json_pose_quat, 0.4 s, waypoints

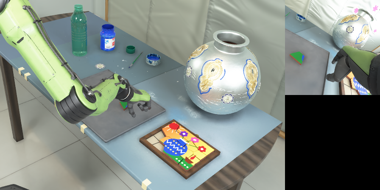R 389 -479 66, 14 -10 -99, 79 -59 17, 26, tips 15 18 125, 15 75 125, 6 43 74, -10 40 66. Base. Camera -664 -818 932, 78 25 -58, 35 -93 8
{"arm": {"position": [0.389, -0.479, 0.066], "rotation": [0.075, 0.891, 0.447, 0.040], "gripper": 0.026, "thumb": [0.015, 0.018, 0.125], "index": [0.015, 0.075, 0.125], "middle": [0.006, 0.043, 0.074], "ring": [-0.010, 0.040, 0.066]}, "base": [0.000, 0.000, 0.000]}

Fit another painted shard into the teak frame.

{"arm": {"position": [0.462, -0.385, 0.050], "rotation": [-0.007, 0.926, 0.372, 0.065]}}
